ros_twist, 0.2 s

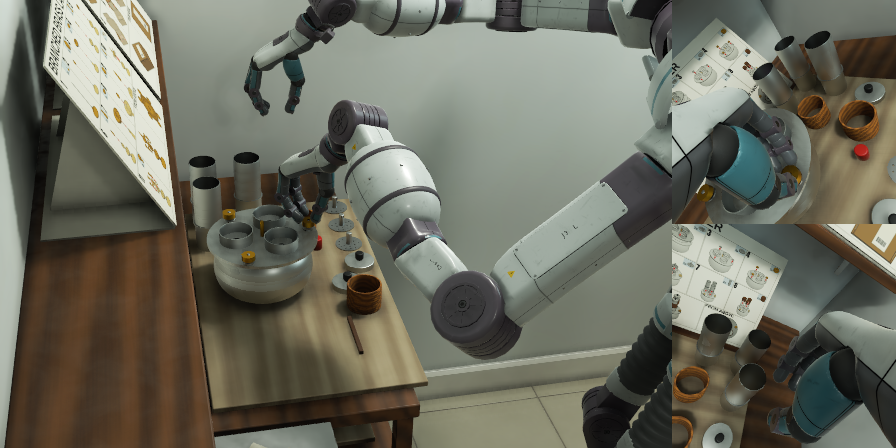R 800 -325 276, -1 0 -100, 100 6 -1, 32, tips 21 31 153, 34 84 155, 9 84 154. L 699 -78 164, -2 -1 -100, -95 31 1, 10, tips 22 -43 153, 34 -73 154, 9 -73 155. Base. Camera 451 1608 1174, 10 -85 -52, -99 -12 1

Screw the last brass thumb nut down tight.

right_twist: {linear: {x: 0.000, y: 0.000, z: 0.000}, angular: {x: 0.00, y: 0.00, z: 0.00}}
right_gripper: {position: 0.032}
right_thumb: {thumb_x: 0.000, thumb_y: 0.000, thumb_z: 0.000}
right_index: {index_x: 0.000, index_y: 0.000, index_z: 0.000}
right_middle: {middle_x: 0.000, middle_y: 0.000, middle_z: 0.000}
left_twist: {linear: {x: -0.002, y: -0.005, z: -0.021}, angular: {x: 0.02, y: -0.02, z: 1.41}}
left_gripper: {position: 0.011}
left_thumb: {thumb_x: 0.000, thumb_y: 0.000, thumb_z: 0.000}
left_index: {index_x: 0.000, index_y: 0.000, index_z: 0.000}
left_middle: {middle_x: 0.000, middle_y: 0.000, middle_z: 0.000}
cmd_vel: {linear: {x: 0.000, y: 0.000}, angular: {z: 0.00}}
